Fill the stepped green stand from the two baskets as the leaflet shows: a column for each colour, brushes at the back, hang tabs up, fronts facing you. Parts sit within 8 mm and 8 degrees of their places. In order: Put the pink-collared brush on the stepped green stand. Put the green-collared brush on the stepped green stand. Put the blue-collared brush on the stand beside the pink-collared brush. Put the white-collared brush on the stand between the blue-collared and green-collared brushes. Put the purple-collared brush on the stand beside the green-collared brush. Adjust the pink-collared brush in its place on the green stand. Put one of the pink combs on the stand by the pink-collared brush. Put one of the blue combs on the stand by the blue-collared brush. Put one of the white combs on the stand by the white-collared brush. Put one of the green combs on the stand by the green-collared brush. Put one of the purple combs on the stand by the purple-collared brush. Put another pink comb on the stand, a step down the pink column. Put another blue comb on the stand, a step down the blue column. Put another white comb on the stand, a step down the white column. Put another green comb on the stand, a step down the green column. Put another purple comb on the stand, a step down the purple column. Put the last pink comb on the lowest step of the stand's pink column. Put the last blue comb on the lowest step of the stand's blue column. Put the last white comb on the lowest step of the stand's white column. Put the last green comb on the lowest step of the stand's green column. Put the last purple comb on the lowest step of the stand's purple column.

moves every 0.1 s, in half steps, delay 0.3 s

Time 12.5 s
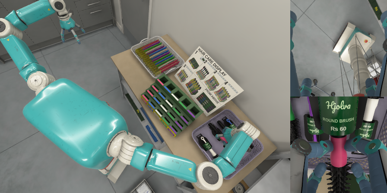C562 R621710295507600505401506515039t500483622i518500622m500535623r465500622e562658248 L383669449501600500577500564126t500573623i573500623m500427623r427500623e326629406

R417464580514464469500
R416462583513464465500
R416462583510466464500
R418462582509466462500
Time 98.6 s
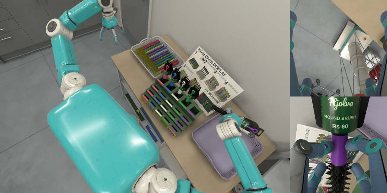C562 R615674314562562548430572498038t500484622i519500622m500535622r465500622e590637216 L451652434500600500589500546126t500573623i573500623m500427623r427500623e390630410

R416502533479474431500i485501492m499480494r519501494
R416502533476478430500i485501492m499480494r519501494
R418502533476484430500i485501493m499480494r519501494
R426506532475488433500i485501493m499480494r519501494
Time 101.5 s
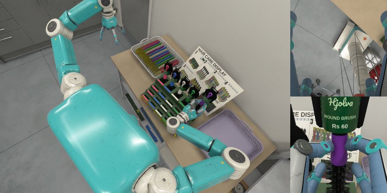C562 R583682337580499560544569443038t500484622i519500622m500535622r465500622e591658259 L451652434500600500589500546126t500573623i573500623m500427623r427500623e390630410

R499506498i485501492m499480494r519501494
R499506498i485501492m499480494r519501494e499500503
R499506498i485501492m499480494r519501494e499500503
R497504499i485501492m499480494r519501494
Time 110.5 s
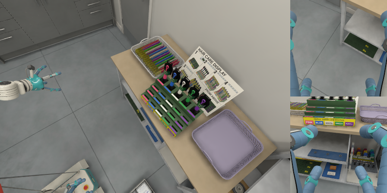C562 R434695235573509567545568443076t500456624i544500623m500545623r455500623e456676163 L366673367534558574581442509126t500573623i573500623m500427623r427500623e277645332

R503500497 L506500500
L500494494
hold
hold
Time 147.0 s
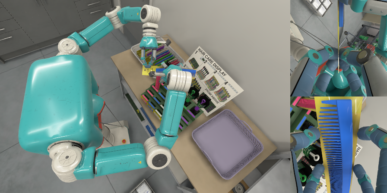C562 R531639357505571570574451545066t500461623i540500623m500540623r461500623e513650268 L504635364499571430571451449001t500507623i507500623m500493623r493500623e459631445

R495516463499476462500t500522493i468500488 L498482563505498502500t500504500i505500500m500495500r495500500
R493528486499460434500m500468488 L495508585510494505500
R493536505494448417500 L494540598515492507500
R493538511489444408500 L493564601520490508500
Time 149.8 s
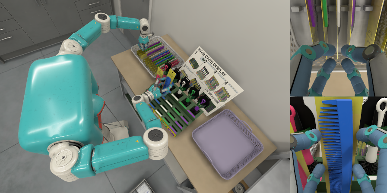C562 R536686370577506563541572444063t500462622i538500623m500538622r462500622e512644276 L499723484500600499598500480015t500514623i515500623m500485623r485500623e431654464

L497496499
R497500499 L497500497
R496502500502502499500 L495504498
R494504500 L495506498
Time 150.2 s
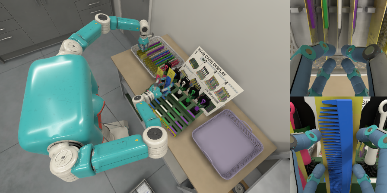C562 R537686370577505563542570443063t500462622i538500623m500538622r462500622e512644277 L499724484500600500598500481015t500514623i515500623m500485623r485500623e432655464

R494504500 L495508498
R497506497 L494508496
R497506499 L494506496
R497506499 L495506498
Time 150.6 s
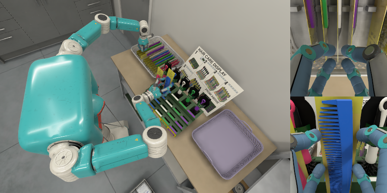C562 R536687370578505563542571443063t500462622i538500623m500538622r462500622e511645277 L499726484500600500598500481015t500514623i515500623m500485623r485500623e431655464

R497508499 L495508498
R500508500 L494508496
R498506501 L494506496
R498506501 L495506498
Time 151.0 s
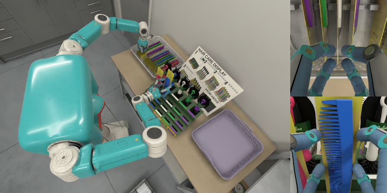C562 R536689370578505563542571443063t500462622i538500623m500538622r462500622e511647278 L498728483500600500598500481015t500514623i515500623m500485623r485500623e430656464

R497508499 L496506500
R497508499e499502503 L497506499
R497506499e499502503 L497506497
R497506499e499506503 L495506498
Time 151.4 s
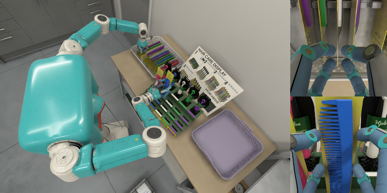C562 R536691370578504563542571443063t500462622i538500623m500538622r462500622e511648278 L497730483500600500598500481015t500514623i515500623m500485623r485500623e430657464

R499508498e499508503 L495506498
R499508498e499506503 L497506497
R498506501m501468488r531500489 L497506497
Rm501468488 L495506498
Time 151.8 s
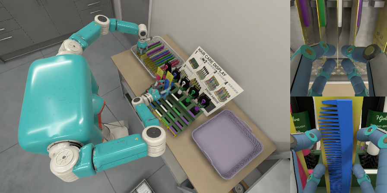C562 R536693370578504563542571443062t500462622i538500623m500538622r462500622e511649279 L497732483500600500598500481015t500514623i515500623m500485623r485500623e430658464

Rm501468488 L496506500
R497498499m501468488 L497502499
Rm501468488
Rm501468488
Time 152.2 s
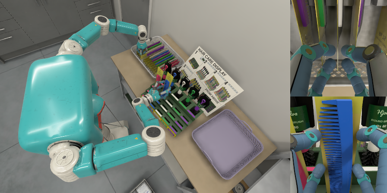C562 R536695370578505563542571443063t500462622i538500623m500538622r462500622e511651279 L496734482500600500598500481015t500514623i515500623m500485623r485500623e429659464

Rm501468488
R497498499m501468488
R498510501m501468488 L498500501
R498522501m502468488 L498502501499502503500t500497500i496500500m500503500r504500500
R498524501m502468488 Lt500496500m500504500r505500500
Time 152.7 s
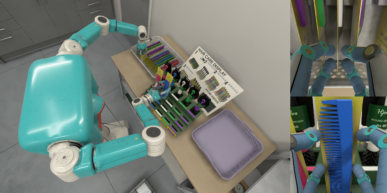C562 R536695370578504563542571443063t500462622i538500623m500538622r462500622e511651279 L496735482500600500598500481015t500514623i515500623m500485623r485500623e429659464

R497518499t500517495i475500492m501475492r524500493 L500498500500500500500i495500500
R497508499t500506499i491500499m500491499r509500499 Lt500496500i495500500m500504500r505500500
R497502499t500499500i501500500m500501500r499500500 Lt500496500i495500500m500504500r505500500
Rt500498500i502500500m500502500r498500500 Li495500500m500504500r505500500
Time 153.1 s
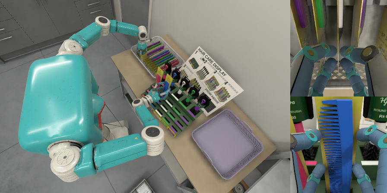C562 R536700370578505563542571443063t500462622i538500623m500538622r462500622e510654280 L496735482499600500598501480010t500511623i512500623m500488623r488500623e430659464

Rt500497500i503500500m500503500r497500500 Lt500501500i500500499m500505500r506500499
Rt500497500i503500500m500503500r497500500 Lt500499499i497500498m500502499r503500498
R495496498t500491500i508500500m500508500r492500500 L498494501t500491495i485500491m500513492r514500491
R481496484i508500500m500508500r492500500 L498474501t500483490i474500483m500523483r525500482
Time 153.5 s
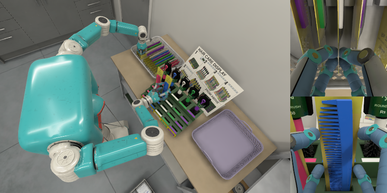C562 R536701370578505563542571443068t500460623i541500623m500541623r459500623e510655280 L496735482500600500598500481004t500508623i509500624m500491623r492500624e430659464

R465492468503500503500t500496500i504500500m500503500r496500500 L499450498t500479485i470500475m500529476r531500474
R455472459513500517500t500497500i504500500m500504500r496500500 L499428498i471500477m500527478r530500476
R459450458525498533500 L499410498t500481486r529500476
R477438468542500555500i502500500 L501390491497502499500
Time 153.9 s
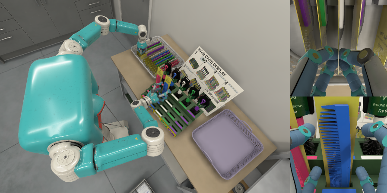C562 R533701368578505563542571443083t500452623i548500623m500548623r452500623e510655279 L496732483499600500598501480000t500507622i506500622m500493622r494500623e429658464

R494438479553502572500m500501500 L501374480496504500500
R502436482557506579500 L502368465492506501500
R503436484556510582500e505496432 L503374450487508500500
R503436486554512582500e501496444 L503384435485512499500
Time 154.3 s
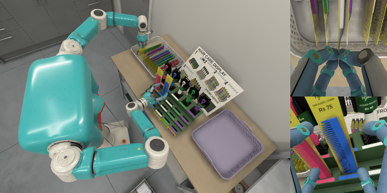C562 R527691361575514565516591463087t500450623i550500623m500551623r450500623e513652268 L496712481500600499598500480000t500506622i506500622m500494622r494500623e427650466

R503436486552514583500e498498449 L504392424482514498500
R503438484550518584500 L505396415480514499500
R503438484548522582500 L505398411480516499500
R504438483544526584500 L505400411478516498500
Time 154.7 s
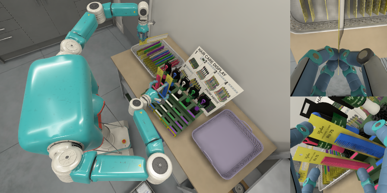C562 R528678357567529568456590504087t500450623i550500623m500551623r450500623e514651254 L497686469500599490596497473000t500506622i506500622m500494622r494500623e426639467

R504438483542528585500 L506400412477516496500
R503440484540530585500 L506404408479516495500
R503440484539532586500 L506410402479514495500
R503438486535536587500 L506418395479514495500
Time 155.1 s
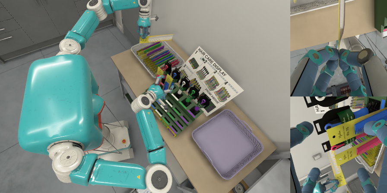C562 R529665354556543571418539541087t500450623i550500623m500551623r450500623e513652246 L499664450500597474592491463000t500506622i506500622m500494622r494500623e429633465

R503438486530538587500 L506428391479516495500
R503438486528540586500 L506440385476516494500
R504438483526542586500 L506448380476514492500i471499476m499526479e535488478
R503438484524544587500 L507460376478514491500
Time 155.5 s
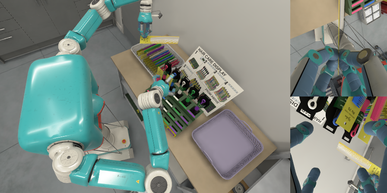C562 R529653351542555572429471564087t500450623i550500623m500551623r450500623e513651245 L500646428499592460587481455000t500506622i506500622m500494622r494500623e435629462

R503438486520546587500 L507472371478514491500
R503438486515548586500 L507484369478512491500
R506440487511548586500 L507492371479512491500
R504450492509546580500 L506496378481512490500i471499476m499526479r528499476
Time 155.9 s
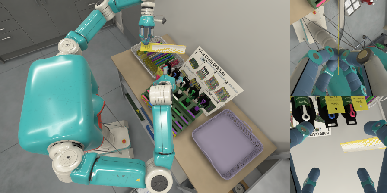C562 R530640347527563573486428568087t500450623i550500623m500551623r450500623e514649249 L502636401499584446580468449000t500506622i506500622m500494622r494500623e444627456

R503466501505544571500 L504496392481510490500m499526480r528499477
R502492512502532551500 L503496418486506492500
R500510522500518530500 L501498444490504495500
R499512515501508515500 L500498470
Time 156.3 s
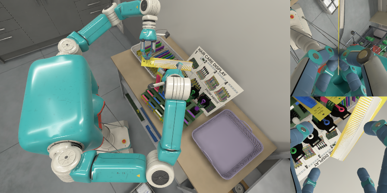C562 R531630345510569572553435555087t500450623i550500623m500551623r450500623e514642254 L504635374498575434573456448000t500506622i506500622m500494622r494500623e454629449

Li471499476m499525480r528499477
Li471499476m499525480r528499477
Li471499476m499525480r528499477
Li471499476m499525480r528499477
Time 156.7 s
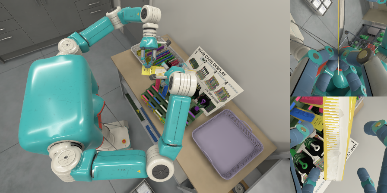C562 R532631349505570571571448546087t500450623i550500623m500551623r450500623e514641259 L504635363498571430570451449000t500506622i506500622m500494622r494500623e459631445

Li471499476m499525480r528499477
L498498501i471499476m499525480r528499477
Li471499476m498525480r528499477
L498498501t499481486i471499476m498525480r528499477
Li471499476m498525481r528499477
Lt499481486i471499476m498525481r528499477
Lt499481486i471499476m498525481r528499477
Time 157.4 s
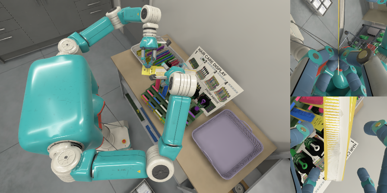C562 R532631349505570571571447546087t500450623i550500623m500551623r450500623e514642258 L505635364499571430570451449000t500506622i506500622m500494622r494500623e459631445

R496502506500502500500 Lt499481486i471499476m498525481r528499477
R495512515499506503500 Lt499481486i471499476m498525481r528499477
R493522522498508505500 Lt499481486i471499476m498525481r528499477
R495526526498508507500 Lt499481486i471499476m498525481r528498477
R496524525500506504500 Lt499481486i471498475m498525481r528498477
R497518520 Lt499481486i471498475m498525481r528498477
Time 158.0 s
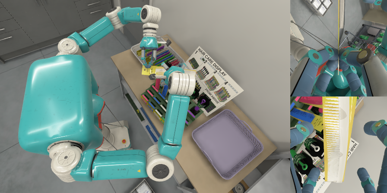C562 R531632350506570571572448545087t500450623i550500623m500551623r450500623e514642259 L505635364499571430570451449000t500506622i506500622m500494622r494500623e459631445

R497512514t500506500i495500500m500495500r505500500 Lt499481486i471498475m498525481r528498477
R496504508 Lt499481486i471498475m498525481r528498477
R497500503i495500500m500495500r505500500 Lt499481486i471498475m498525481r528498477
Rt500505500i495500500m500495500r505500500 Lt499481486i471498475m498525481r528498477
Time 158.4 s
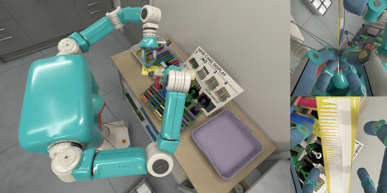C562 R531638355507571570576451543087t500450623i550500623m500551623r450500623e514645262 L505635364499571430570451449000t500506622i506500622m500494622r494500623e459631445

Rt500505500i495500500m500495500r505500500 Lt499481486i471498475m498525481r528498477
R497496499i495500500m500495500r505500500 Lt499481486i471498475m498525481r528498477
Rt500505500i495500500m500495500r505500500 Lt499481486i471498475m498525481r528498477
Rt500499500i495500500m500495500r505500500 Lt499481486i471498475m498525481r528498477
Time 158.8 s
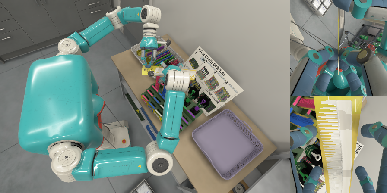C562 R531639356507571570576451543076t500456623i545500623m500545623r455500623e514645263 L505635364499571430570451449000t500506622i506500622m500494622r494500623e459631445

Rt500500501i499500500m500499500r501500500 Lt500490494i483499489m499513492r516499490
Rt500509499i487500498m500487498r513500498 L498496501t500499500i499500500m500501500r501500500
Rt500520495i475500493m500475493r525500493 Lt500501500i501500500m500499500r499500500
Rt500526492i466500488m500466488r534500488 L497494503t500502500i502500500m500498500r498500500
R497498486t500524492 L498486511t500503499i503500499m500497499r497500499
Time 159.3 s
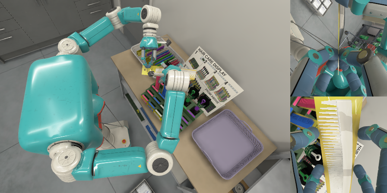C562 R531639356507571570576451543070t500458623i541500623m500541623r459500623e514645263 L505635364499571430570451449000t500506622i506500622m500493622r494500623e459631445

R495502463500498496500 L497470527t500505499i505500499m500495499r494500499
R496512455498486477500 L501476549504498500500t500505500i506500500m500495500r494500499
R500524466497468448500t500522493 L508504572510494505500i504500501m500496501r495500500
R503532484493452424500e498518454 L513544585518490508500r498500501
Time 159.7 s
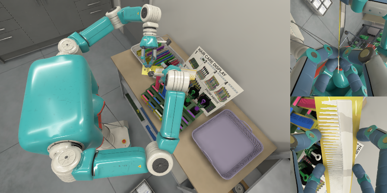C562 R531639355507571570576451543063t500462623i538500623m500539623r462500623e514645262 L505634365499571430570451449006t500510623i509500623m500491622r490500624e459631445

R505536496489446412500 L518576587523486511500
R504536499485444408500 L518590583523486511500i501500500
R504538499481444404500 L517594581525486510500
R504538500477448404500 L517594581525484510500
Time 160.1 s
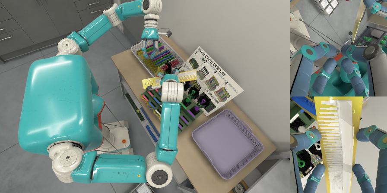C562 R531644348516569571544431557063t500462623i538500623m500539623r462500623e514649253 L507636379499576435574457448015t500514622i514500623m500486623r485500623e455630449

R504538500473450405500 L517596581525484510500
R504538500469452405500 L519596580524484508500
R504538500466454404500 L519594580526482505500
R504538500462458405500 L517594581526482505500
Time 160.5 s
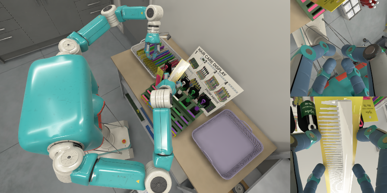C562 R533653348534561571467437570063t500462623i538500623m500539623r462500623e513652246 L511656397499586449583472451015t500515623i515500623m500486623r485500623e450635454

R504538499458462405500 L517594581526482505500
R504536499454464406500 L519596580525482504500
R506536500452466407500 L519596580525482504500
R506538500450470406500 L519596580525482504500
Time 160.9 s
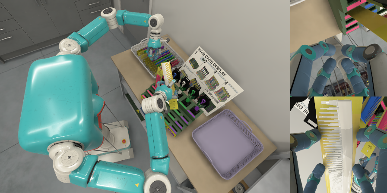C562 R535661349549550571419498558063t500462623i538500623m500539623r462500623e512652241 L515678416500594466590485458015t500515623i515500623m500486623r485500623e448640456

R506538500446476407500 L519596580524482502500
R504536500444480408500 L517594573523484500500
R504536500442482408500 L512592562522486500500
R510536505442486413500 L508580540517488500500
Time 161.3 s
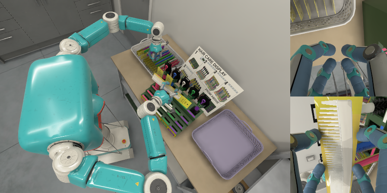C562 R537670348562536569432570524063t500462623i538500623m500539623r462500623e512650239 L520699434499599483595495469015t500515623i515500623m500486623r485500623e449647455

R516534509444490418500 L502562516510492498500
R523530517449494427500 L500538504
R531524527456498440500
R532520529464500454500
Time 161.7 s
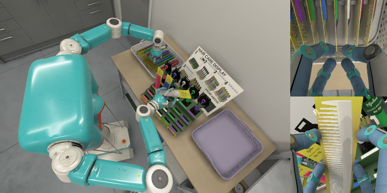C562 R539678349572520566491597479063t500462623i538500623m500539623r462500623e513649244 L523719447500600498598500479015t500515623i515500623m500486623r485500623e452655452

R527514522474502465500
R516508513483502478500
R507500506492500490500
hold
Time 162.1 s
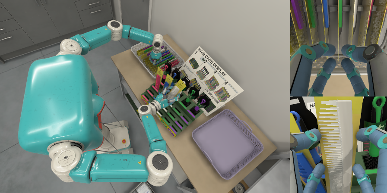C562 R546684354577508564535578449063t500462623i538500623m500539623r462500623e514648255 L523725448500600500598500480015t500515623i515500623m500486623r485500623e452657451

hold
hold
R497500499 L497500499
R497504497503500501500 L497504497
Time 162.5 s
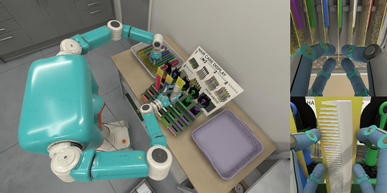C562 R548685356578505563542570442063t500462623i538500623m500539623r462500623e514648259 L523724448500600500598500480015t500515623i515500623m500486623r485500623e452657451

R497506497 L494508496
R499506496 L495508498
R497508499501502502500 L495508498
R497508499e500504504 L495508498
R497506499e500502504 L495508498
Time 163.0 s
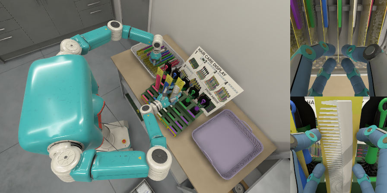C562 R548687355578505563542571443063t500462623i538500623m500539623r462500623e514649258 L523726447500600500598500480015t500515623i515500623m500486623r485500623e452658451

R497506499e500504504 L495508498501498502500
R498508501 L494508496
R498508501 L494506496
R497506499 L495506498
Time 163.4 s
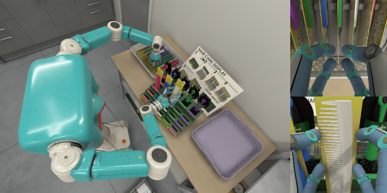C562 R548689355578505562541572443063t500462623i538500623m500539623r462500623e514650259 L522728447500600500598500480015t500515623i515500623m500486623r485500623e452659451

R497506499 L496506500
R497508499 L497506497
R498508501 L497506497
R497506499 L495506498
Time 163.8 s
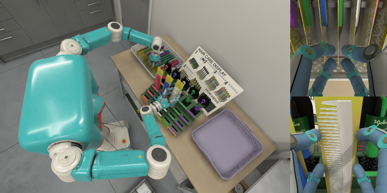C562 R548691355578505562541571443063t500462623i538500623m500539623r462500623e514652259 L522730447499600500598501481015t500515623i515500623m500486623r485500623e452660451

R497506499 L495506498
R497508499 L495506498
R498508501 L495506498
R498504501 L497506497
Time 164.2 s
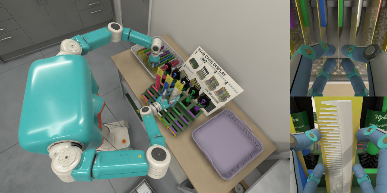C562 R548693355578505562541571443063t500462623i538500623m500539623r462500623e513653260 L521732446500600500598500481015t500515623i515500623m500486623r485500623e451661451

R497500499 L497506497
L497504499
L497500499
hold
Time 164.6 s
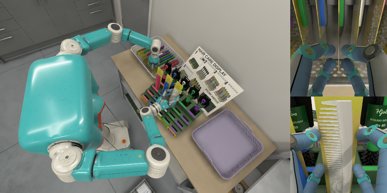C562 R548695355578505562541571443063t500462623i538500623m500539623r462500623e513655260 L521734446499600500598501481015t500515623i515500623m500486623r485500623e451662451

hold
R498510501 Lt500497501i496500500m500503501r505500500
R500522500499498498500 L501496502t500496501i495500500m500504501
R500524500 Lt500496500i495500500m500505500r506500500
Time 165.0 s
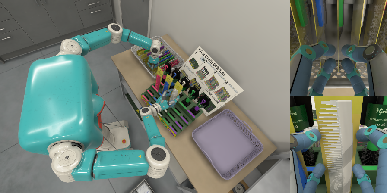C562 R548695355578505562541571443063t500462623i538500623m500539623r462500623e513655260 L520735446499600500598501481015t500515623i515500623m500486623r485500623e451662451

R499518498t500517495i475499492m500475493r525499492 Lt500494500i495500500m500506500r506500500
R497510499t500506499i491500499m500491499r509500499 Lt500494500i495500500m500506500r506500500
Rt500499500i501500500m500501500r499500500 Lt500495500i495500500m500506500r506500500
Rt500498500i502500500m500502500r498500500 Lt500496498i494500497m500507496r508500496
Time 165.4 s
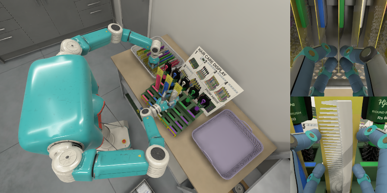C562 R548699355578505563542571443063t500462623i538500623m500539623r462500623e513658261 L521735446499600500598501481009t500511623i511500623m500489624r490500624e451662451

R498498501t500497500i503500500m500503500r497500500 Lt500488492i482500488m500519487r520500487
Rt500497500i503500500m500503500r497500500 Lt500480485i473500478m500529477r529500476
R495498498t500491500i509500500m500508500r491500500 L497494499t500479484i471500476m500530474r531500473
R478496482m500508500 L497474499m500529475
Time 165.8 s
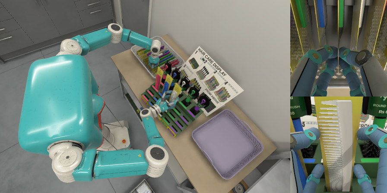C562 R548701355578505563542571443068t500460623i541500623m500541623r460500623e512659261 L521735446500600500598500481003t500508624i509500624m500492625r492500625e451662451

R461492465501500504500t500497500i504500500m500503500r496500500 L497450499i473500478m500529476
R453468454513500519500t500497500i504500500m500504500r496500500 L497426499
R455444453529500536500i502500500m500502500 L497408499
R468432459543500557500e499468428 L497388493497502499500
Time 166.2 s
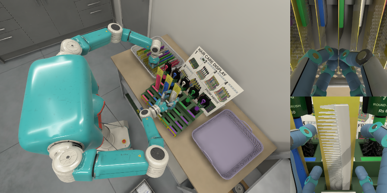C562 R546701354578505563542571443081t500452623i547500623m500547623r453500623e513659260 L521733446499600500598501481000t500506622i506500622m500494623r494500623e451661451

R483432466553502572500e494470426 L496372484496504500500
R491430471557506579500e490472427 L492366473492508501500
R491432471557510583500 L490366461487510500500
R491432471555512584500 L487374447482514498500
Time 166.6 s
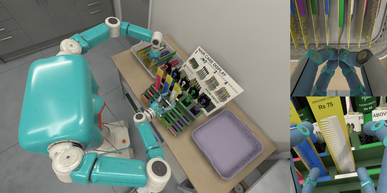C562 R538692345576513564520589459087t500450623i550500623m500550623r450500623e513654246 L520715445500600499598500481000t500506622i506500622m500494623r494500623e449652455

R491432471552516583500 L485380437478516498500
R491432471550520584500 L486384433478518498500
R489432472549522584500 L485384431478518498500
R491432471545526586500 L483388427477518496500
